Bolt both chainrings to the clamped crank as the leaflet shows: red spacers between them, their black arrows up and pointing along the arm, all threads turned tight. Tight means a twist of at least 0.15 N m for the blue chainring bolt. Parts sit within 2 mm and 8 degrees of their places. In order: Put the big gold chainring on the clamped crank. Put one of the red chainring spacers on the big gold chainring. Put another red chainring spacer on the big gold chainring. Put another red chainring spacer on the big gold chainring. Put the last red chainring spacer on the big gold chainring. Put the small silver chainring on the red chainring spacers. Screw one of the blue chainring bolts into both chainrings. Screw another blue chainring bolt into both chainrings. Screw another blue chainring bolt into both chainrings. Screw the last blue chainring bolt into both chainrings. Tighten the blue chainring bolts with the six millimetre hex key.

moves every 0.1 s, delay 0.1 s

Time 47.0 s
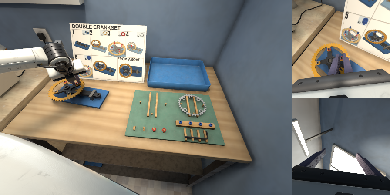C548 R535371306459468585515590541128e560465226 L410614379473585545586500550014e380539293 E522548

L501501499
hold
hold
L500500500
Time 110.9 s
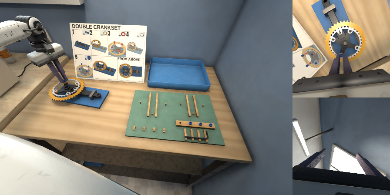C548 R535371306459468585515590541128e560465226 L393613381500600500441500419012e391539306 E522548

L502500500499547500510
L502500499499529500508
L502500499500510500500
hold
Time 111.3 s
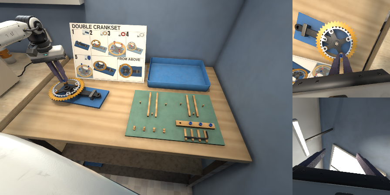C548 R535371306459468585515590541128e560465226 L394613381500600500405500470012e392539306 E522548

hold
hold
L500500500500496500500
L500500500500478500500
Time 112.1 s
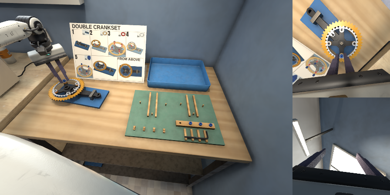C548 R535371306459468585515590541128e560465226 L394613381500600500431500427020e391539306 E522548

L500500500500449500500
L499500499500449500500
L500500500500449500500
L500500500500449500500
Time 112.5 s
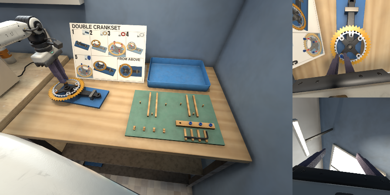C548 R535371306459468585515590541128e560465227 L394613381500600500504500400020e391539306 E522548

L500500500500449500500e500497500
L500500500500449500500
L501500500500449500500
L500500500500449500500
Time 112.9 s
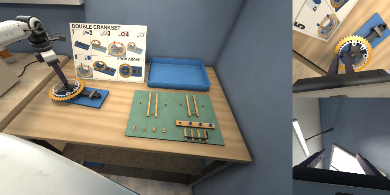C548 R535371306459468585515590541128e560465226 L394613381500600500566500425020e392538307 E522548

L500500500500449500500
L500500500500449500500
L500500500501449500500
L500500500501449500500
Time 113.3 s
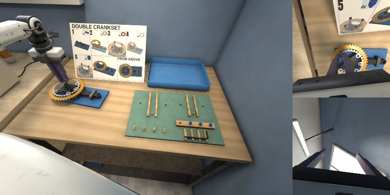C548 R535371306459468585515590541128e560465226 L394613381500600500600500504020e392539307 E522548

L499500500500449500500e501496501
L500500500500450500500
L501500501500450500500
L500500500500449500500
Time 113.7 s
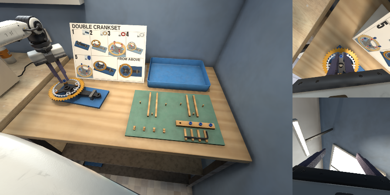C548 R535371306459468585515590541128e560465226 L394613381500600500575500567020e391538306 E522548

L500500500500449500500
L499500500500449500500
L500500500500449500500
L500500500500449500500
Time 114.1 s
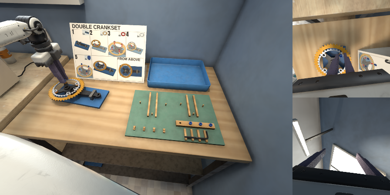C548 R535371306459468585515590541128e560465226 L394613381500600500496500600020e392538306 E522548

L500500500500449500500
L500500500500449499500
L500500500500452499500e500496500
L500500500500471500500
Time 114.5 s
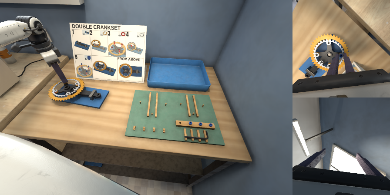C548 R535371306459468585515590541128e560465226 L394613381500600500426500568020e392538306 E522548

L501499500500491500500
hold
L500500500500500500480
hold
hold
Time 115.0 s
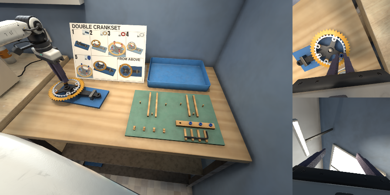C548 R535371306459468585515590541128e560465226 L394613381500600500411500546020e392537306 E522548

hold
hold
hold
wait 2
L500501499500522500500
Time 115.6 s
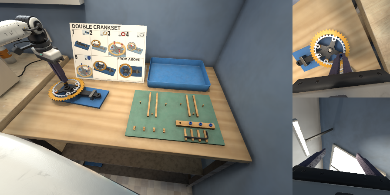C548 R535371306459468585515590541128e560465226 L394613381500600500411500546010e392537306 E522548

L500501499500544500500
L500501499499550500500
L500501500500551500500
L500501500500551500500
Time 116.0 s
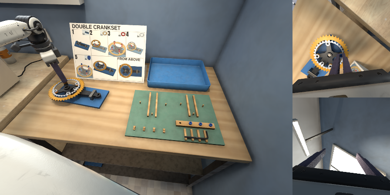C548 R535371306459468585515590541128e560465227 L394613381500600500446500584010e392538306 E522548

L500501500500551500500
L499501500500551500500
L499501501500551500500
L499501501500551500500
